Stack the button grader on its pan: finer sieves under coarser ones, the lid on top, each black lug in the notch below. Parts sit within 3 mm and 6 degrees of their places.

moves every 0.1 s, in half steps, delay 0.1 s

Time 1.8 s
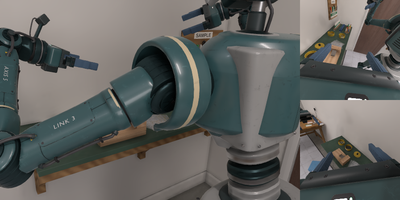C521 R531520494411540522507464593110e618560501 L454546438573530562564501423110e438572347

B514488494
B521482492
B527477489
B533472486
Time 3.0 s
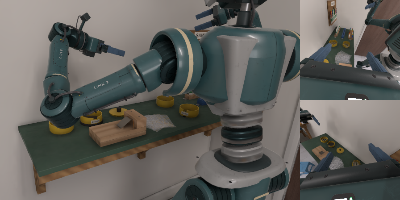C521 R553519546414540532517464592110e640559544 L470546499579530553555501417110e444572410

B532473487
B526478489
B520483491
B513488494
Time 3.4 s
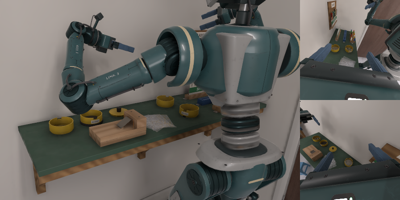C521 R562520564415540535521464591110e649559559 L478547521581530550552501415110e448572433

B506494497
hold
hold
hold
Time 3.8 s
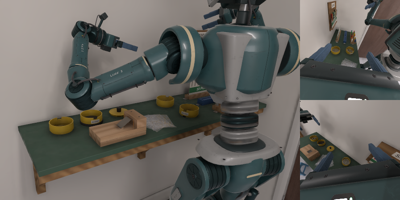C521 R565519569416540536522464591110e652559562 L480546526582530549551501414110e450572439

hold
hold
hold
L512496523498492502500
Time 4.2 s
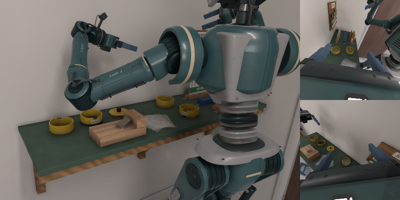C521 R565519568416540536522464591110e652559562 L480546526582530549551501414110e450572438

L526494550496482504500
L537496570495472508500
L536504578493466509500
L534508578493462509500
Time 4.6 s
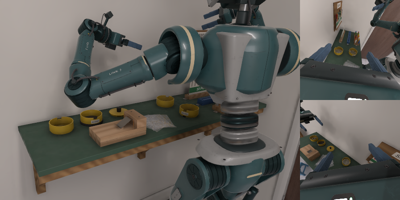C521 R565519568416540536522464591110e652559562 L485546535575533557560501420110e448570442

L531512574493460509500
L529516568491460509500
L528520562491462509500
L526524560490462507500
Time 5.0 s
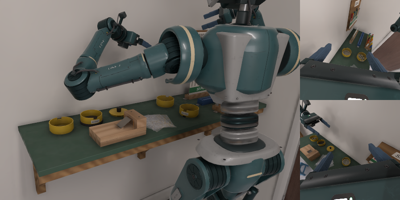C521 R565519568416540536522464590110e652559562 L491548550555542572579501439110e447566449

L526526556490462505500
L526526552488462505500
L526528550488462505500
L525530546488460505500
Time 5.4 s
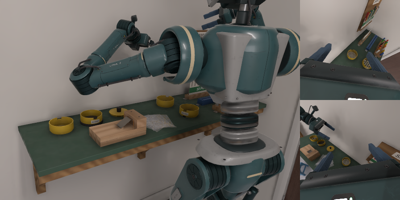C521 R565519568416540536522464590110e652559562 L496554562533550580592500462110e448567461

L527532542488462503500
L527532538488462503500
L525534536488462503500
L526534532488462501500
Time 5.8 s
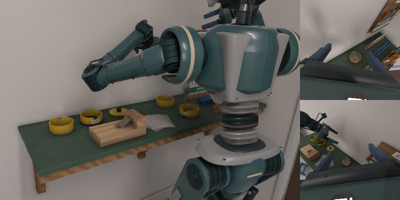C521 R565519568416540536522464590110e652559562 L502560571509557582599500488110e455569478

L526536530488462499500
L528538526488462499500
L530540524488462499500e551498563
L532542522488462499500e542482557
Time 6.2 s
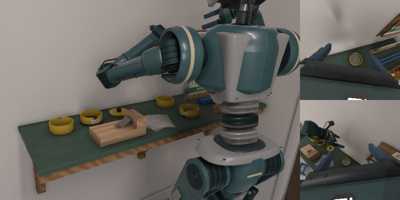C521 R565519568416540536522464590110e652559562 L507568577488564576599500516110e465571493

L531542520490464497500e538468553
L531544516490464495500e540464551
L533546514490462495500e544466549
L535548514490462495500e550468549
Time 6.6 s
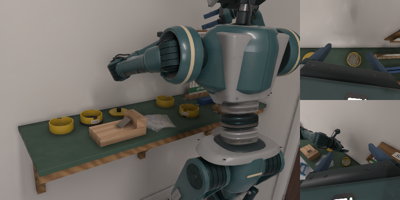C521 R565519568416540536522464590110e652559562 L514577581470570565591500542110e473565505

L537550513489464493500e551470544
L537552511489464493500e555474540
L537554509491462491500e561480538
L537556509491462491500e560484532
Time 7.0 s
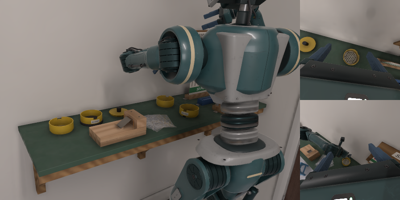C521 R565519568416540536522464591110e652559562 L521587584458576549577500564110e484559514

L537558507491464491500e562484530
L535562508493464490500e562486526
L532568506493464488500e560492520
L528570504495464488500e559506514
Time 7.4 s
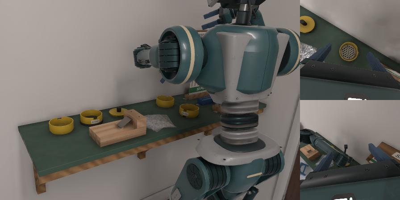C521 R565519568416540536522464590110e652559562 L529600586452582532556500583110e497556520

L524570502495464488500e559518508
L516560501497470490500
L510544501498480494500
L504522500500490496500
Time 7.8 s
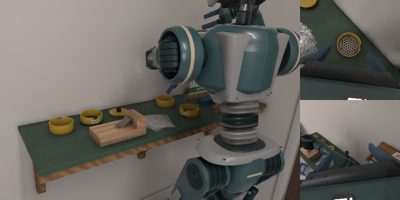C521 R565519568416540536522464591110e652559562 L534614587452586517534500594110e509559522

hold
L500500500
hold
L498504500
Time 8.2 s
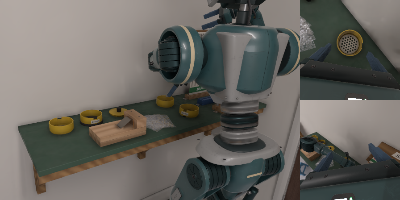C521 R565519568416540536522464591110e652559562 L534616587453587515529500596110e511560522

L486522503
L472542508
L465552509
L469552508
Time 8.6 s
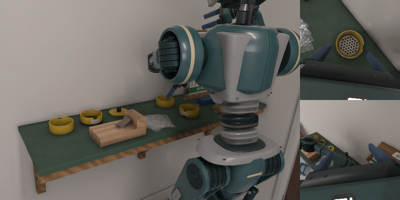C521 R565519568416540536522464591110e652559562 L532621587453587515530500596110e511562522

L474546508500502500500
L482534507
L490518503
L498506500
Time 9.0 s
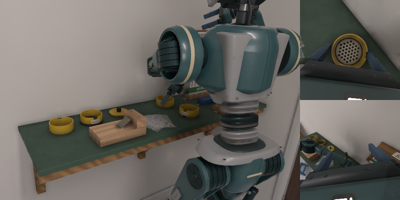C521 R565519568416540536522464591110e652559562 L526630589453587515530500595110e511566520

hold
L500500500500500500478
L500500500
hold
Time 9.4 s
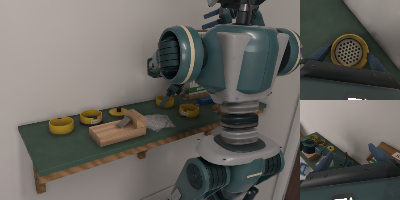C521 R565519568416540536522464591110e652559562 L526631589453587515530500595109e510566520

hold
L498496498
L485482491500506500500
L471468482500516500500
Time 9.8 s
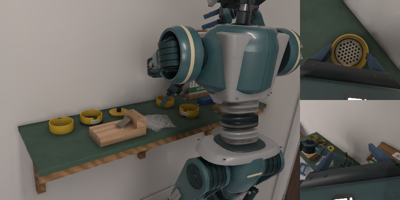C521 R565519568416540536522464591110e652559562 L525631589453587515530500595100e510566520

L454464473498526500500
L446468468498534500500
L439474464498538500500
L439478462500540500500
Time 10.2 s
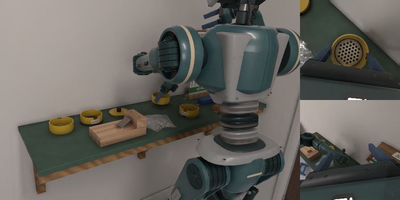C521 R565519568416540536522464591110e652559562 L517624584456587523546500589100e492563516

L439480462500538500500
L439482462498538500500
L439484462498538500500
L439486462500540500500
